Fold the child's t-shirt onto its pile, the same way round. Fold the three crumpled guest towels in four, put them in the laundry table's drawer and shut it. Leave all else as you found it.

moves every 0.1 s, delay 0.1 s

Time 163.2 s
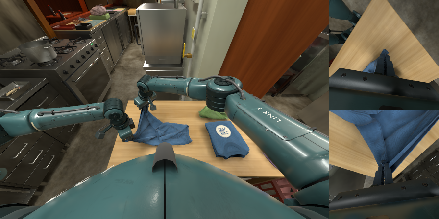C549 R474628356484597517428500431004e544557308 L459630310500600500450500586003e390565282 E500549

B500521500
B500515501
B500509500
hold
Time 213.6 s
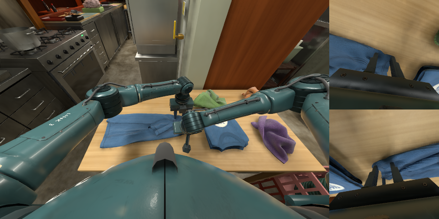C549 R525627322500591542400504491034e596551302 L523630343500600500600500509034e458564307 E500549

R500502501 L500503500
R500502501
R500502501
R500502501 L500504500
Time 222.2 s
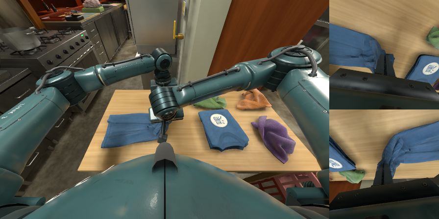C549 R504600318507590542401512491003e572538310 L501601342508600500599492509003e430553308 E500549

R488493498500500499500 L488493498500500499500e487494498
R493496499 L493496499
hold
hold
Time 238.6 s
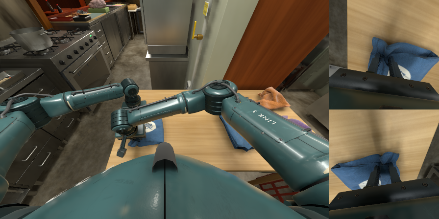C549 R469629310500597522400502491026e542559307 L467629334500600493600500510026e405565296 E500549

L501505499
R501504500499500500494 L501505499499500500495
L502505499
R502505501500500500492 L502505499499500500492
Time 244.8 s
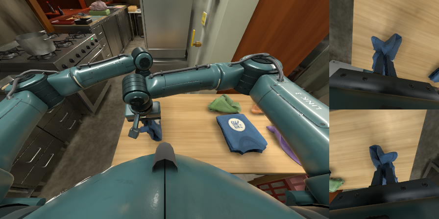C549 R485600313500597522400502491010e559543311 L483600336500600493600501510007e417553304 E500549

R500481500e500481500 L500481500e500481500
R500481500e500481500 L500481500e500481500
R500482500e500482500 L500482500e500481500
R500484500e500483500 L500485500e500482500
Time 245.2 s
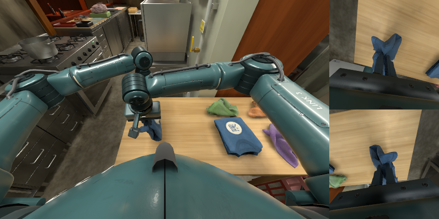C549 R485600313500597522400502491010e559543311 L483600336500600493600501510007e417553304 E500549

R500490500e500487500 L500491500e500487499
R500497500
hold
hold
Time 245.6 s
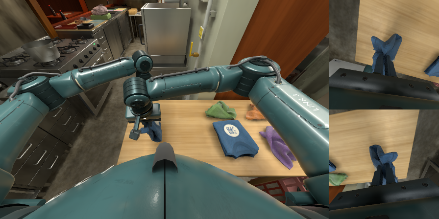C549 R485603313500597522400502491010e559545311 L483603336500600493600501510007e417555304 E500549

hold
hold
R502499501500497500500 L500499501500497500500
R505500502500494500500 L500499502500495500500
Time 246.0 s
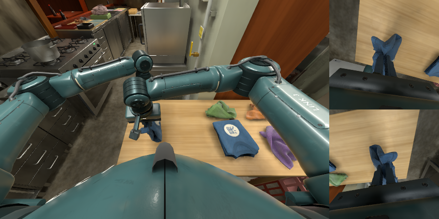C549 R485602313499597522401502489010e560545311 L483603337500600493599501511007e418555304 E500549

R506500502500493500500 L500499502500493500500
R507500502500492500500 L500500501500492500500
R507500503500491500500 L500500501500491500500
R508500503500490500500 L500500502500490500500
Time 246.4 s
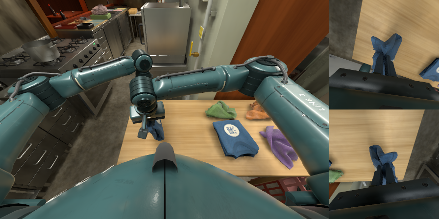C549 R488602314497597522403502477010e565545311 L483602337501600493597501523007e418555304 E500549

R509499504500489500500 L500500502500489500500
R509499504500489500500 L500500501500489500500
R509500504500488500500 L500500501501488500500
R509500505500488500500 L500500501501488500500
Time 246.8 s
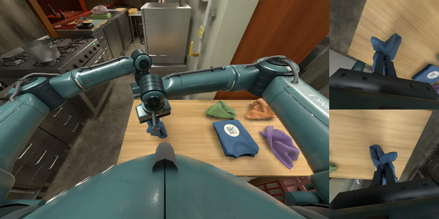C549 R492602316493597521408502461010e571544310 L483603338502600494592501539007e417556304 E500549

R509500505500487500500 L500499501500488500500
R510500505500486500500 L500499500500487500500
R510500505500486500500 L501500500500486500500
R510500506500486500500 L501500499500486500500
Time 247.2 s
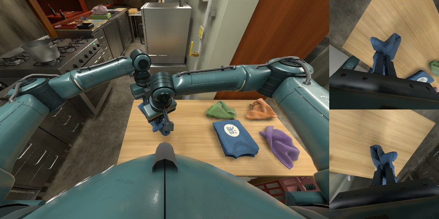C549 R497602318489597520418502443010e578545309 L483602338503600494582501557007e417556304 E500549

R510500506500486500500 L501500499500486500500
R510500506500486500500 L501500499500486500500
R509499507500485500500 L501500499500486500500
R509499508500485500500 L501500499500485500500e498498500
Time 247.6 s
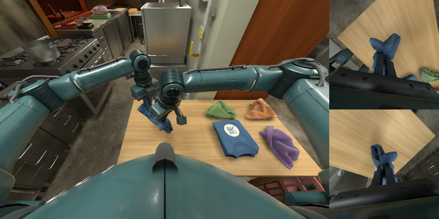C549 R501602321485597517432502427010e584545307 L483602337504600495568501573007e416557303 E500549

R509500507500485500500e512497496 L502500498500485500500
R509500508500485500500 L502500497500486500500
R509500508500485500500 L502500497500486500500
R508500508500486500500 L502500498500485500500
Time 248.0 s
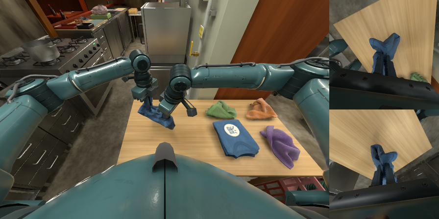C549 R505602325481597513450502413010e589544305 L484602336506600496550501586007e416556303 E500549

R508500507500486500500 L503500498500485500500
R508499507500485500500 L503500497500486500500
R507499507500485500500 L503500497500487500500
R506500508500486500500 L503500497500487500500
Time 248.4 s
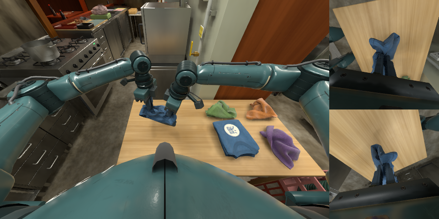C549 R508602328479597509470502405010e592544304 L485602335506600497530501595007e416557303 E500549

R506500508500487500500 L504500497500487500500
R506500507500487500500 L504499497500487500500
R505500506500487500500 L504499496500488500500
R504500506500488500500 L504500496500488500500
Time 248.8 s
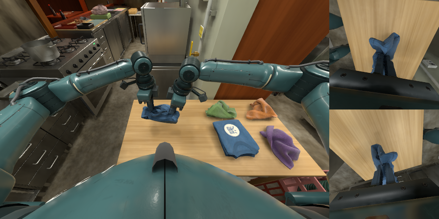C549 R511602331478597505489502401010e593545303 L487602334507600499511501599006e416558303 E500549

R504500506500489500500 L503501497500489500500
R504500506500490500500 L503500498500490500500
R504500506500490500500 L504500497500490500500
R503499505500491500500e498497501 L504500497500491500500
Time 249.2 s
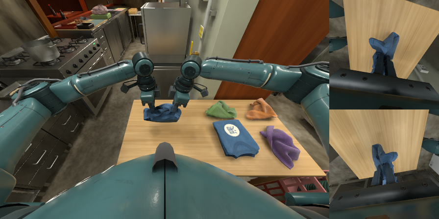C549 R513602334478597501505502400010e594546303 L489602333507600500495501600006e417559303 E500549

R502499504500492500500 L503500498500492500500
R502500503500493500500 L502500498500493500500
R501501502500495500500
hold
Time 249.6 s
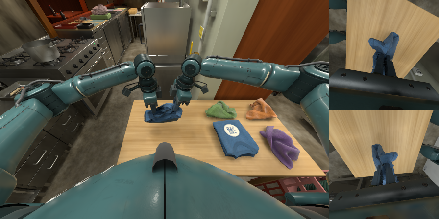C549 R514602335478597499515502401010e593546303 L490603332507600500486501599006e417560303 E500549

hold
hold
hold
hold
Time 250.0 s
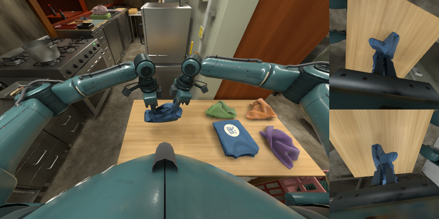C549 R513602335478598499515502401010e593546303 L490602332507600500486501599006e418560303 E500549

hold
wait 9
B500499500
B500496500
B500492500
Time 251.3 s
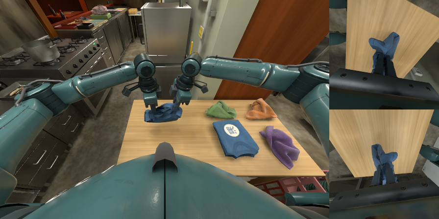C549 R514602335478598499515502401010e593546303 L490602332507600500486501599006e418560303 E500549

B499489500
B499486500
B499483500
B499480500
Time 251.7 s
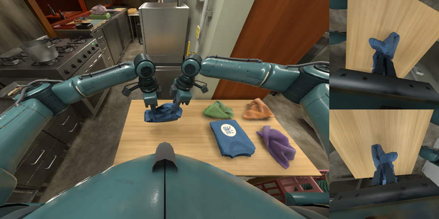C549 R514602335478598499515502401010e593546303 L490602332507600500486501599006e418560303 E500549

B499477500
B499474500
B499471501
B499469501
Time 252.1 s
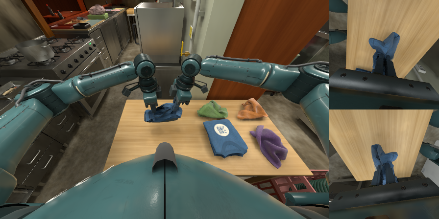C549 R513602335478598499515502401010e593546303 L490602332507600500486501599006e418560303 E500549

B499468500
B499467500
B498465500
B498463500
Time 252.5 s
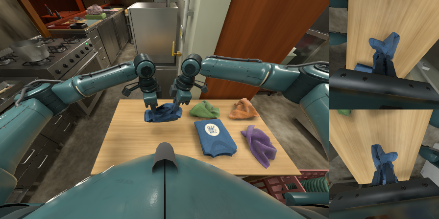C549 R514602335478598499515502401010e593546303 L490602332507600500486501599006e418560303 E500549

B499462500
B499462501
B498462501
B498462500
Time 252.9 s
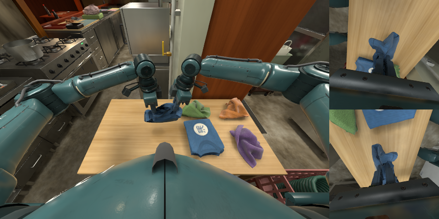C549 R513602335478598499515502401010e593546303 L490603332507600500486501599006e417560303 E500549

B498462500
B499463500
B499464500
B499465500
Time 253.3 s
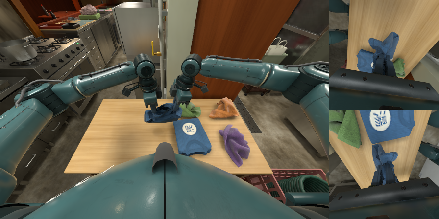C549 R513602335478597499515502401010e593546303 L490602332507600500486501599006e417560303 E500549

B498467501
B498469501
B499471500
B499473500
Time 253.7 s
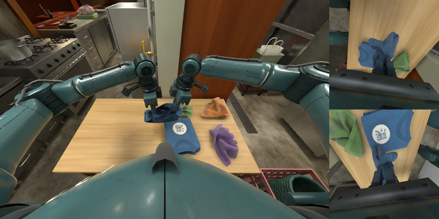C549 R513602335478598499515502401010e593546303 L490602332507600500486501599006e417560303 E500549

B499476500
B499479500
B499482500
B499485500
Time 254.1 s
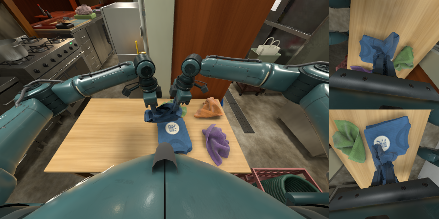C549 R513602335478597499515502401010e593546303 L490602332507600500486501599006e417560303 E500549

B500488500
B500491500
B500494500
hold
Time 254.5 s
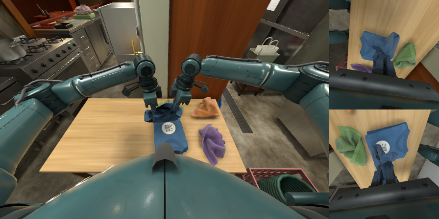C549 R513602335478597499515502401010e593546303 L490602332507600500486501599006e417560303 E500549

hold
hold
hold
R501502506 L501502506
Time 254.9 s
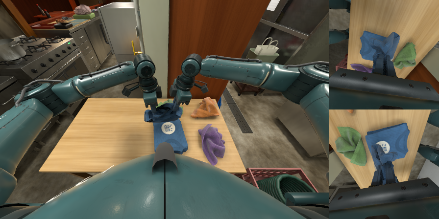C549 R513602335478598499515502401010e593546303 L490602332507600500486501599006e418560303 E500549

R502504512500500500500 L502504512
R502505515 L502506516500500500500
R502505517500501501500 L502506518
R503506518 L503506518
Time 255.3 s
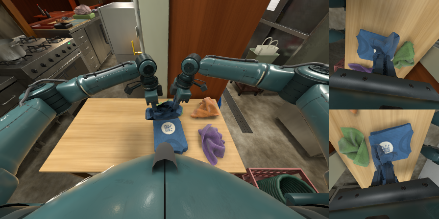C549 R514604342477597499514502401010e591547304 L491605338507600500486501599006e421560304 E500549

R503507518 L503507518
R502507516 L503507517500501500500
R502508514 L502507515
R502508510 L502507511
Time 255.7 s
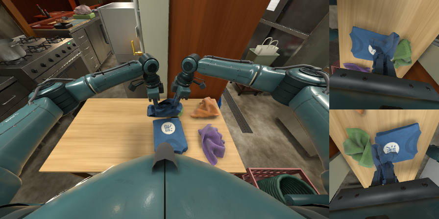C549 R516608349477597499513502401010e588549305 L492608346507600500488501599006e425560305 E500549

R502508506500500500500 L502508507
R501507503 L502508503
R501507501 L501508501
R502507500 L501507499
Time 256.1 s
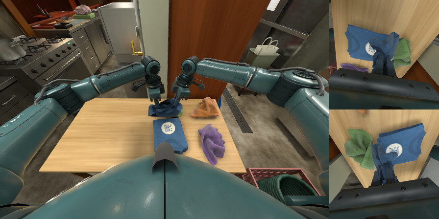C549 R516611351477597499513502401010e587551305 L492611348507600500487501599006e427562305 E500549

R502507499 L501507499
R501507499 L501507499
R500507498 L500507499
R500506498 L500506498
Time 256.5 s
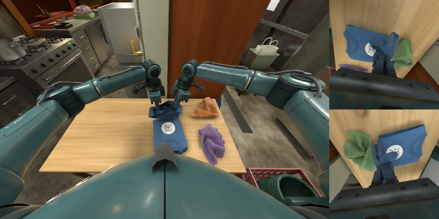C549 R516614350477597499513502401010e588553305 L493615347507600500487501599006e427563305 E500549

R501505498 L500505498
R501504497 L500504498
R500503497 L500503498
R500502499 L500502498
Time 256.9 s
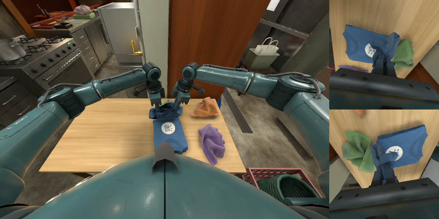C549 R517616349477597499513502401010e588554304 L493616346507600500488501599006e426564305 E500549

Re499497501
hold
hold
hold
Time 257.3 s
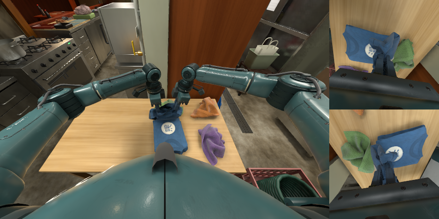C549 R517616349477597499513502401010e588553305 L493617346507600500487501599006e426565305 E500549

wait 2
R501500498 L502500499
R502500496 L504500497
R504501495500500499500 L504501496
R504501495 L504501496
R504501495 L504502495
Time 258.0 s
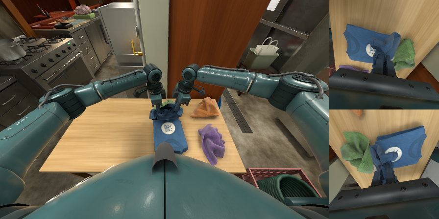C549 R518617348478598499512502401010e590553304 L494617345507600500487501599006e427565305 E500549

R504502495 L504502494
R504503494 L504503494
R503503493 L503503494
R503504493 L502504493
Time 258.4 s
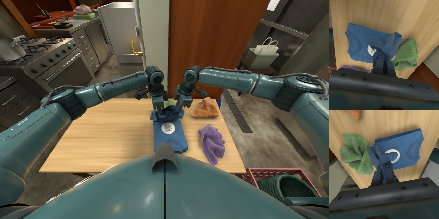C549 R519618345478598499512502401010e593553303 L496618342507600500487501599006e427566304 E500549

R502505493 L502505493
R502506493 L501507494
R502508493 L501508494
R501510493 L501509493
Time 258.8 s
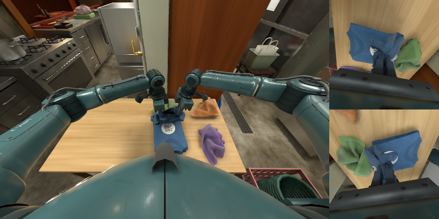C549 R520620342478598499512502401010e594555302 L497621339507600500487501599006e427568304 E500549

R501510493 L501510492
R501510492 L501511492
R501510491 L501511491
R501511489 L501511489e497503498
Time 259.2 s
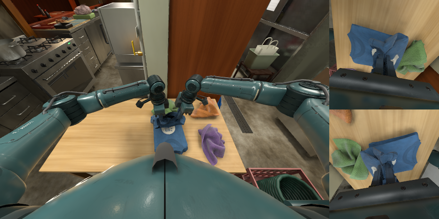C549 R521625339478598499512502401010e596557300 L497625336507600500487501599006e426571302 E500549

R501512488 L501511488
R501512488 L501511488
R501511488 L501512488
R501511488 L501512488
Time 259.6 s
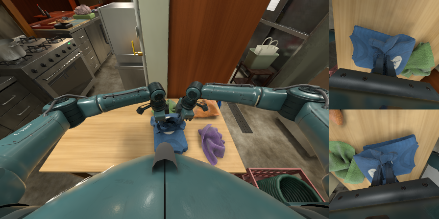C549 R521630334478598499512502401010e598560299 L498630331507600500487501599006e425573301 E500549

R501511489e504502497 L501511489
R502511490e503502498 L501511491
R501510491e504503497 L501511491
R501510491e503504497 L501510491
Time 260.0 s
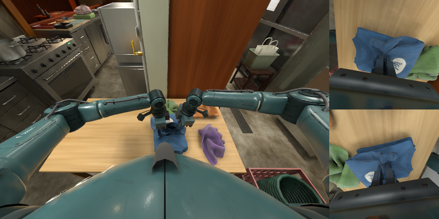C549 R522635329478598499512502401010e599561298 L498635326507600500487501599006e424576300 E500549

R501510492 L501509492
R501509493 L501509493
R501508494 L501509494
R501507494 L501508495
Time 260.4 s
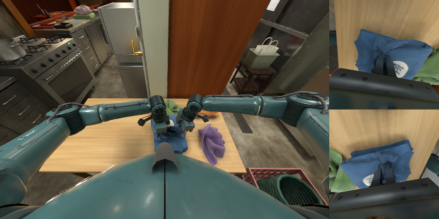C549 R522639326478598499512502401010e600563297 L499639323507600500487501599006e424578298 E500549

R501507495 L501506495
R501504497 L501504497
L500503499
hold
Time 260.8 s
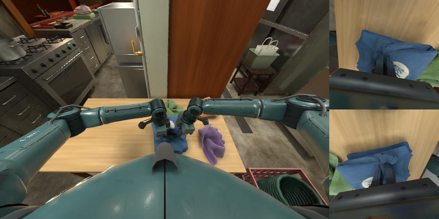C549 R523641324478598499512502401010e600564296 L499641321507600500487501599006e424579298 E500549

hold
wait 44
R500502497500500500510 L500502498500500500511
R501503495500500500513 L500503496500500500516
R501502495 L500503496
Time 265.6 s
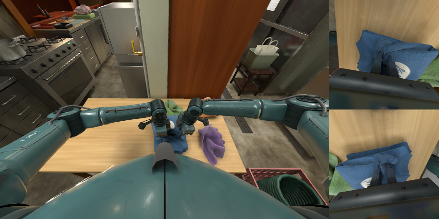C549 R523642323478598499512502401023e600564296 L499642320507600500488500599022e424579298 E500549

R500501498500500500505 L500502497500499501506
R500501498 L500502497
R501501497500500500506 L500501496500500500505
R501501497 L500501496
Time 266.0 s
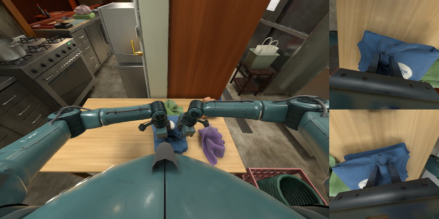C549 R523642322478598500512502401034e601564295 L499642319507600501487500599033e424580297 E500549

R500501497500500500505 L500502497500500500505
R500501497 L500502497
R500500497500500500505 L500501497499500500506
R500500497 L500501497
